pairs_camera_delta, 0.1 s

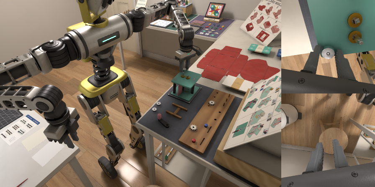R -241 171 634, 8 76 65, 26 -64 72, 20. L 258 -148 1054, 8 76 64, -87 37 -33, 31. Base. Camera 715, -8 -76 -65

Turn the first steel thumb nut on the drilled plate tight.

L: position x=+0 y=+0 z=+0 rotation rx=-2.1 ry=-20.1 rz=-17.2 grip=+6 | base forward=+0 left=+0 turn_left=+0.0
